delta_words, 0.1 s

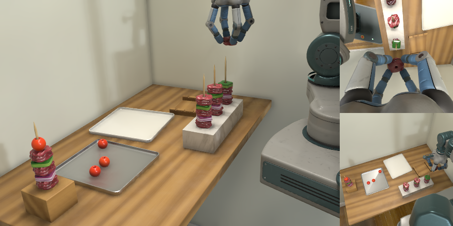R 169 246 1111, 1 100 0, -19 0 98, 35, tips 0 -28 157, 30 0 157, 0 27 157, -29 0 157. Base. Camera 507, -2 40 92, 100 5 0

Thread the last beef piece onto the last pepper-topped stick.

R left 12 down 13 near 19 tipaway 0 close 15t500503499i495500498m498494498r507500498 B500500500
